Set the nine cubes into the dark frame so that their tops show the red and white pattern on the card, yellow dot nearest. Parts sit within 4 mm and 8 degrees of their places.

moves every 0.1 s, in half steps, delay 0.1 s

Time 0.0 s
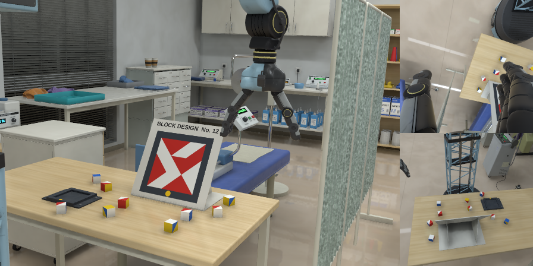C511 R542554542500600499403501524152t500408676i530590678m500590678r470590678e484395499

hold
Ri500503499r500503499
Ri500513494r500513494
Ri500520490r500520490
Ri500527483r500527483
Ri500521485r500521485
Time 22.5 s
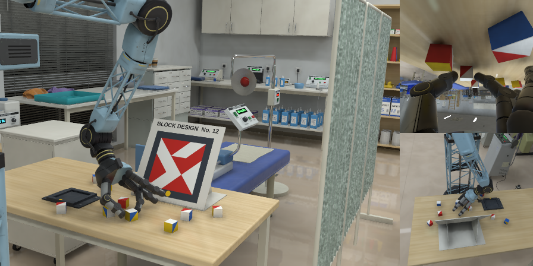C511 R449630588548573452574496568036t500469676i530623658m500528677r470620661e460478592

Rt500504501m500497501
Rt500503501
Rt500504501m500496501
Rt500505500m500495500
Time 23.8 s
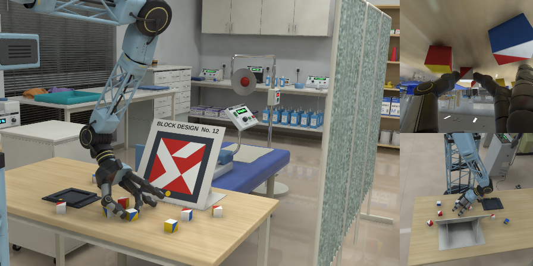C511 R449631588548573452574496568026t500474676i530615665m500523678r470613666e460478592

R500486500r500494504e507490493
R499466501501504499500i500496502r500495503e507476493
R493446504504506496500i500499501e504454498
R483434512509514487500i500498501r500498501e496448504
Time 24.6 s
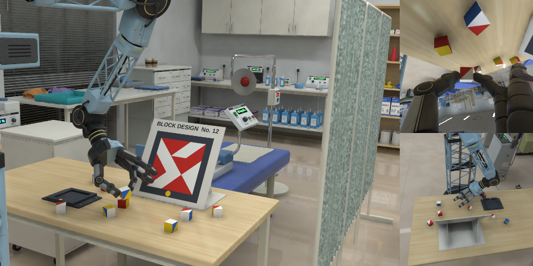C511 R443614592551572453582475551026t500474676i530606671m500523678r470606671e460466593

R446486537535550459500e466512536
R445490539538550459500
R445494539541550459500
R445496539541550459500
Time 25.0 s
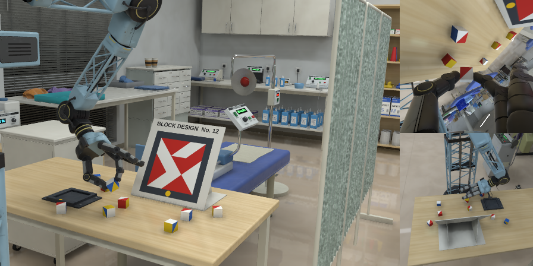C511 R430610601555570454579439502026t500474676i530607671m500523678r470606671e452468601

R443496540543550460500
R445498539544550462500e460522531
R445500539544550462500
R445500539547550462500
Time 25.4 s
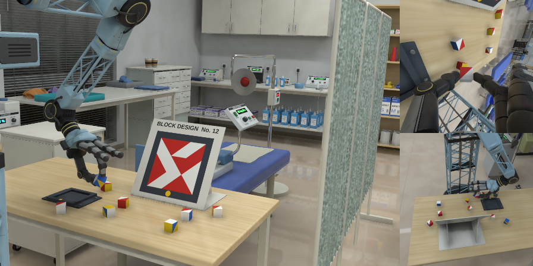C511 R418610610558568455550427454026t500474676i530608671m500523678r470606671e443471608

R443502540547550462500
R443506540548550463500
R443510540550550464500e456524527
R443512540551552463500
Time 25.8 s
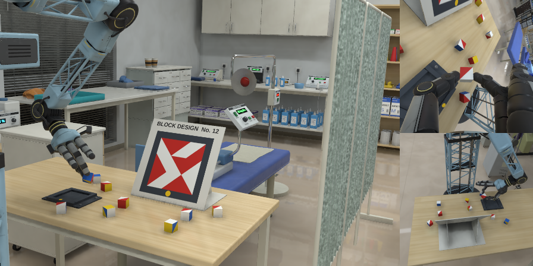C511 R406610618560568457507443418026t500474676i530608671m500523678r470606671e432474616

R442516539553550464500
R443520537551548466500
R454526531543540472500
R465534525533530479500
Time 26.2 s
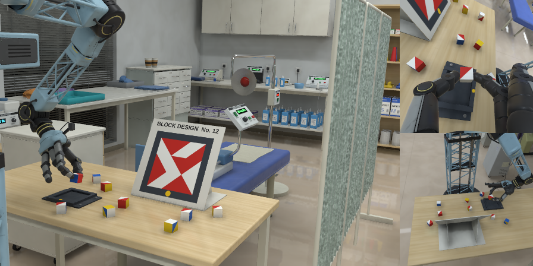C511 R394614627562568460464480409026t500474676i530608671m500523678r470606671e421480621

R478536515522520488500
R488532507513510495500
R497522503
R500514500
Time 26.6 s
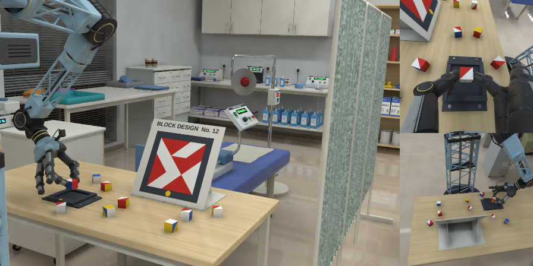C511 R390621629563568462451496413026t500474676i530608671m500523678r470606671e414486624

hold
R500502500500500500500
hold
hold
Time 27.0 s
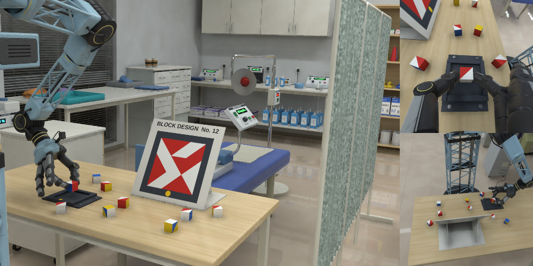C511 R390623630563568462451496413026t500474676i530608671m500523678r470606671e414487624

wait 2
R500504497
R500508497499502499500
R501510499e500518497
R500510500499500499500
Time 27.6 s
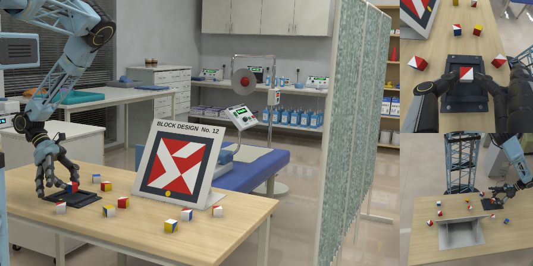C511 R390624629563568461451496413026t500474676i530608671m500523678r470606671e413488624

R500510497
R500508500
R500508500
R500508500
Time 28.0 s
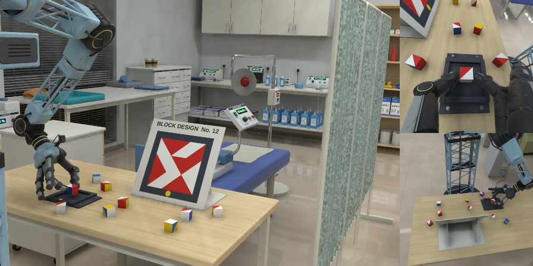C511 R390626629563567461451496413026t500474676i530608671m500523678r470606671e413491624

R500508500
R500510500
R500510500
R500508500
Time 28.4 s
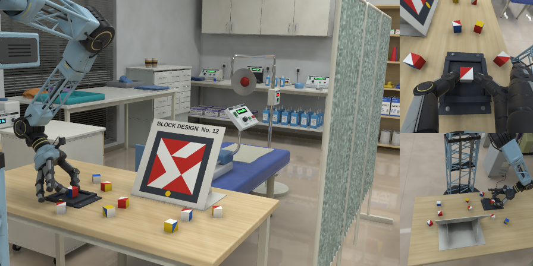C511 R390628629563567461451496413026t500474676i530608671m500523678r470606671e412492624

hold
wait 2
R501502499t500503499i500504497m500496499
R501504499t500501500i500501499m500499500
Rt500499500i500501500m500501500
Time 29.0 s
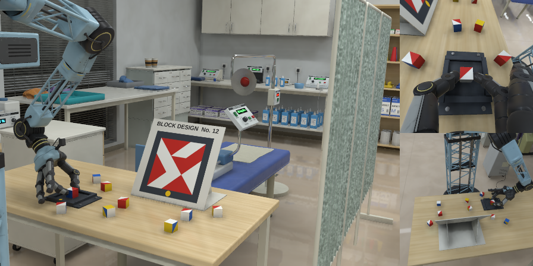C511 R390629629563567461451496413026t500474676i530607671m500523678r470606671e412493624

hold
Rt500499500m500501500
Rt500498500i500501500
Rt500495500i500498501m500504500
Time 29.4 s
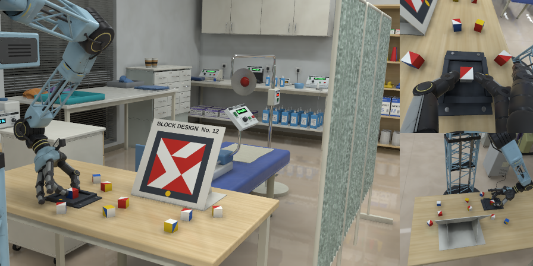C511 R390629629563567461451496413028t500473676i530607671m500525678r470606671e412493624

Ri500507495m500504500r500509495
Rr500514491
Ri500516488r500513490
R500496500r500506495
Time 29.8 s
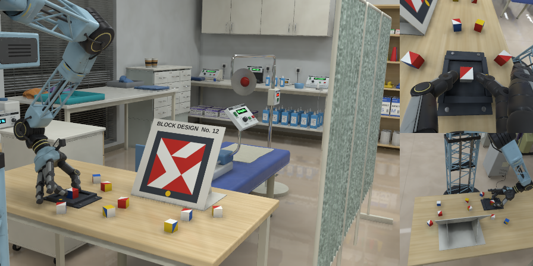C511 R390629629563567461451496413037t500469676i530610669m500529678r470614666e412493624

R500492500i500507495r500505496
R500482500i500505496r500503497
R501470499i500505495r500505496
R510460493t500497500i500505496m500503500r500505496
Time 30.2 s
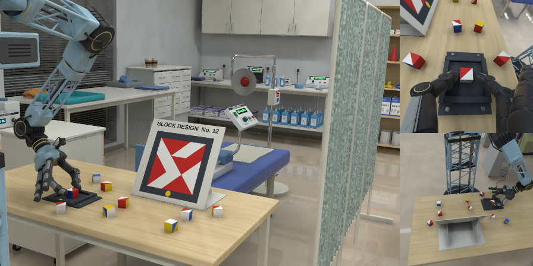C511 R390627629563567461451496413038t500468676i530620661m500529678r470619662e412492624

R522460485r500505496
R544470470500502503500r500504496
R565482457e568470471
R584492442501504501500r500503497
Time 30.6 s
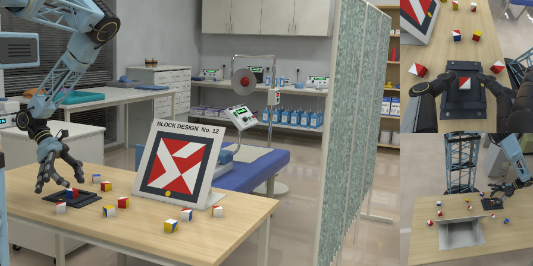C511 R395620626562568461451496413043t500466676i530625657m500532679r470623659e419484622

R598498433501504501500
R604498430
R605498429501502501500r500505496e580472446
R605498429503502503500e586470438
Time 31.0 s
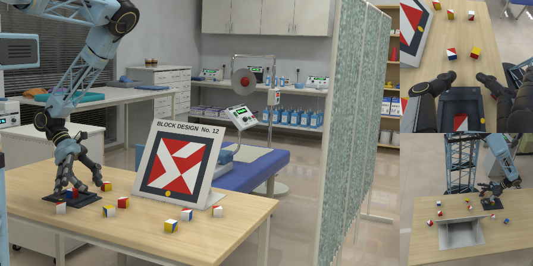C511 R412619614561569461449496414043t500465676i530625657m500532679r470622660e435477614

R605500429502504504500r500502498
R605500429
R605496431501502501500
R604498430503502503500e566472430
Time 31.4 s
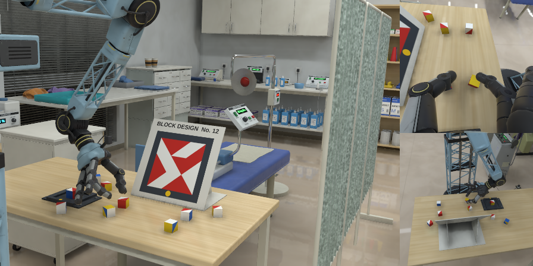C511 R438619597559571461447496415043t500465676i530625657m500532679r470625657e452471601

R605498429503502503500e565474424
R605502429503504503500
R603502432
R593502436500502503500
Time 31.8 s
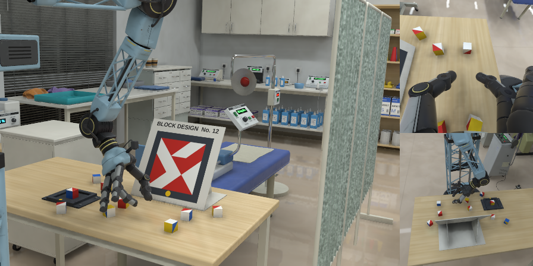C511 R458619584557572461446497416043t500465676i530625657m500532679r470625657e466465585

R582504442
R562506460501502501500e531494449
R540508475e523498464
R519506485e511502483
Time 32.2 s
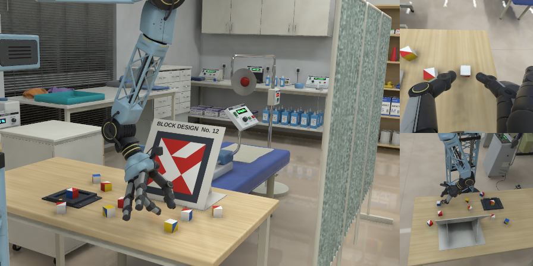C511 R477620571555573460445496417043t500465676i530625657m500532679r470625657e474461573

R507504496e501500499
hold
hold
hold
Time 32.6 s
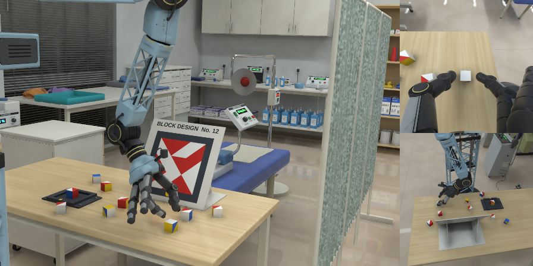C511 R481621569554574460445496417043t500465676i530625657m500532679r470625657e475461571

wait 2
R500504500
R500510500500498500500
R499518499
R499526499t500502500m500497500
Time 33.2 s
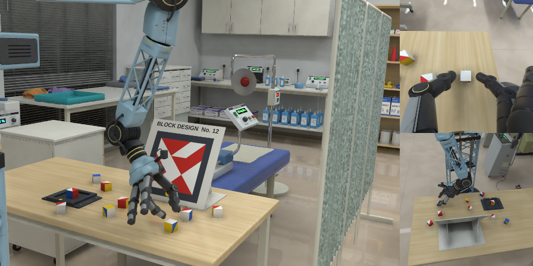C511 R481622569555574461445496417043t500465676i530625657m500532679r470625657e475462572

R499530499t500503499i500499501m500495499r500499501
R500530500t500504499i500495504m500493498r500494505
R499524501t500503500i500500499m500498500r500499500
R499518501t500502500i500500499m500497500r500499500
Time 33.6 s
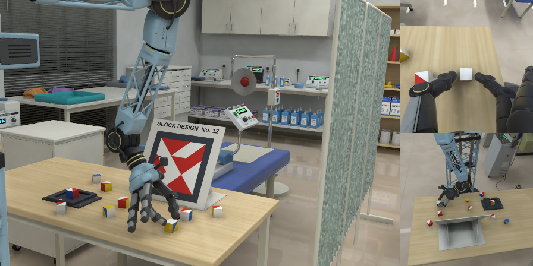C511 R481628568555574461445496416037t500468676i530623658m500528678r470623658e475468573

R501510501t500500501i500503497m500500501r500504497
R500506500t500503500m500497500
Rt500505500m500495500
Rt500505500i500501500
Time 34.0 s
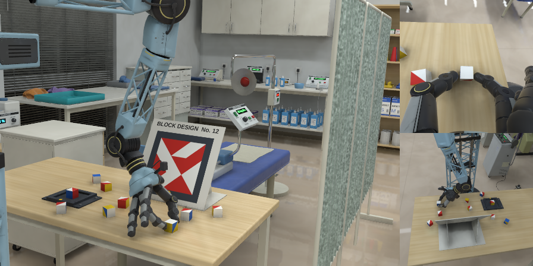C511 R481630568555574461445496416033t500469676i530624657m500526678r470625656e474471573

Rt500505500m500495500
Rt500501499i500499501m500498499r500499501
Rt500503499i500496504m500494498r500496503
R500494500i500494506r500493506
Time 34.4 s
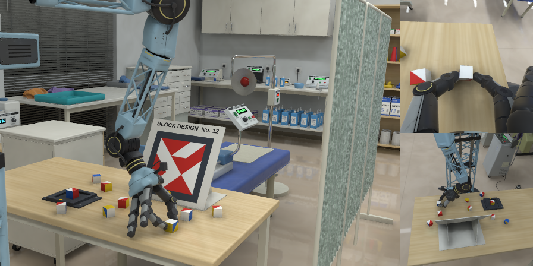C511 R481631568555574461445496416027t500473676i530625657m500523678r470625657e474471573

R500486500t500504499i500493506m500494498r500493506
R496464502500498503500i500493505r500492506
R490446507497496506500i500495504r500493505
R475434518489492515500e496436499
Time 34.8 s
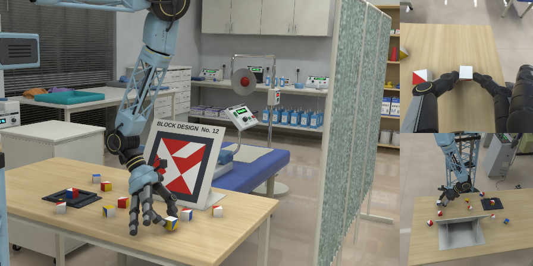C511 R480627569555574461446496416026t500473676i530615665m500522678r470617664e474467573

R456434530481488523500r500495504
R432446543476480535500r500494504
R414464557470472546500r500497502
R407480561469470551500r500501499e482490525
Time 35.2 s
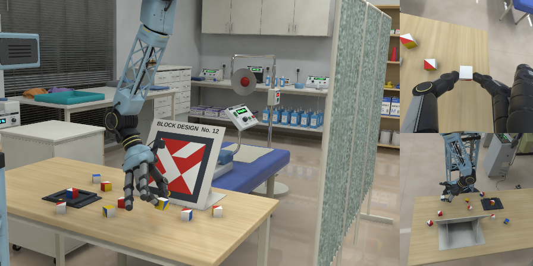C511 R473615573548577458454482413026t500473676i530613667m500522678r470611668e472454575

R407488561471470552500r500499500e488510522
R406494560473468555500e495524514
R403496563476466557500
R399500564478466559500r500498501
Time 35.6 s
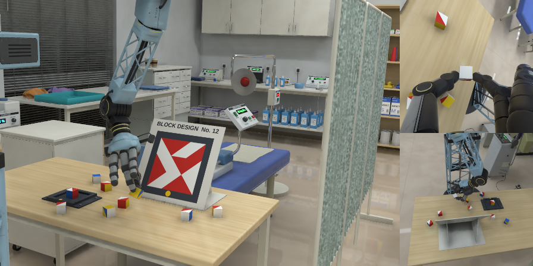C511 R451611587528581449492449414026t500473676i530614666m500522678r470607670e469454580

R397500566481466561500
R397504566484464564500e499570510
R397506566488464565500e499582510
R397510566491466565500e492592512
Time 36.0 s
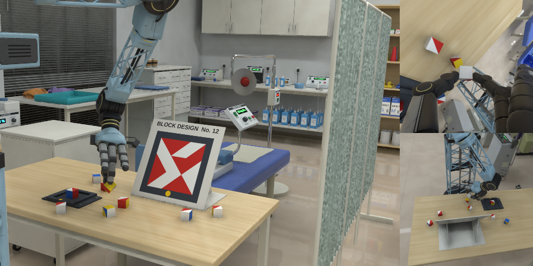C511 R429610600507580441538443427026t500473676i530614666m500522678r470606671e467465584

R397512566492468567500
R400516563496470565500
R403518560499472562500
R417524551502478554500
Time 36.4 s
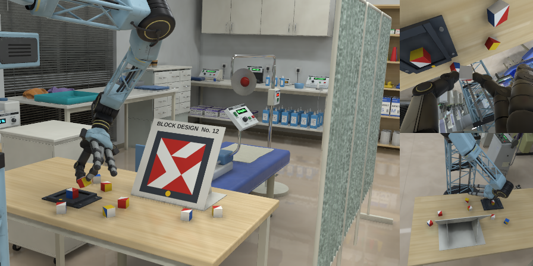C511 R409612612488575435573462443026t500473676i530614666m500522678r470606671e464484587

R435530540503484544500
R458530524501490528500
R479526511500496514500
R492518503502498507500
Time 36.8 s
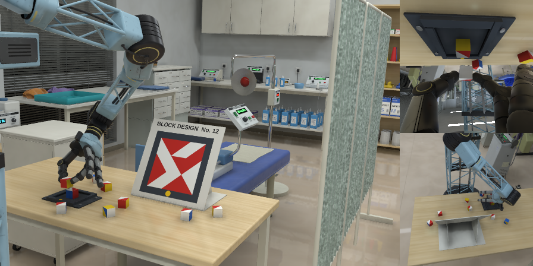C511 R392618622472568432590493457026t500473676i530614666m500522678r470606671e457500591

R499510501
hold
hold
hold
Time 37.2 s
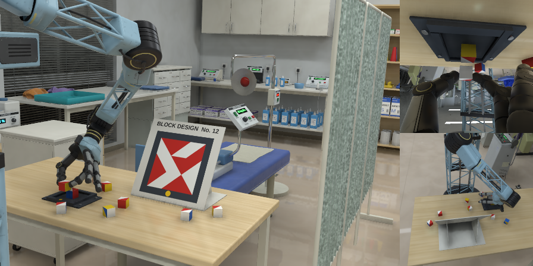C511 R391620623471567432591497458026t500473676i530614666m500522678r470606671e456503591

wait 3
R500502497
R501504496503500500500
R501504496
R501506499501500501500
